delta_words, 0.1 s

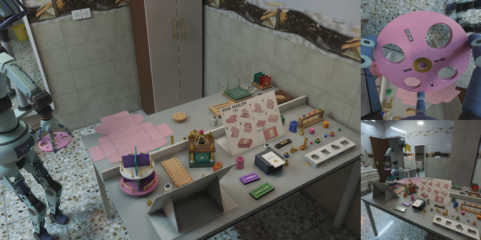R -694 994 1314, -1 100 1, -33 -1 94, 142, tips 0 -82 146, 75 44 143, -75 43 143. Base. Camera 1271, -2 56 83, 100 4 0

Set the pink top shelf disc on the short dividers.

R right 1 up 1 away 1 tipaway 0 close 3t502516504i481487507m516490506 B506499501
